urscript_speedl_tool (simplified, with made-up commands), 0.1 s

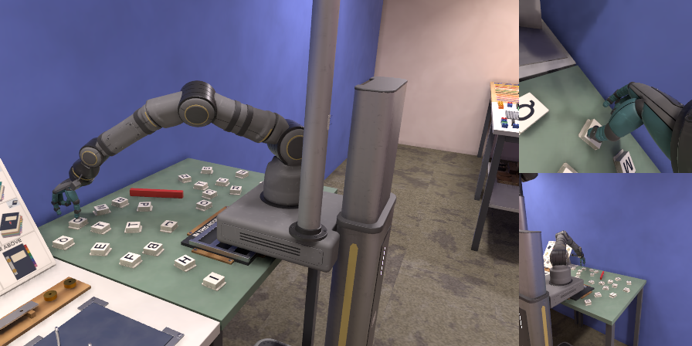R -521 538 1063, -1 100 0, -95 -1 30, 31, tips 13 10 105, 13 69 106, 5 36 63. Base. Camera 587, 1 35 93, 100 -3 0

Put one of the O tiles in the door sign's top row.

speedl(in_tool([-0.016, -0.002, 0.013, 0.00, 0.00, 0.00]), a=5)
rq_move(157)
set_thumb([0.000, 0.000, 0.000])
set_index([0.000, 0.000, 0.000])
set_middle([0.000, 0.000, 0.000])
set_base([0.000, 0.000, 0.00])
